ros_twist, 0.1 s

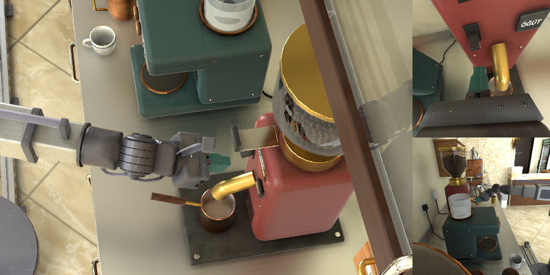R 707 -186 198, 86 0 -50, 0 -100 0, 0. Camera 529 -727 1430, 12 44 -89, 98 -17 4

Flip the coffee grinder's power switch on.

twist: {linear: {x: 0.068, y: 0.001, z: 0.000}, angular: {x: 0.00, y: 0.00, z: 0.00}}
gripper: {position: 0.000}
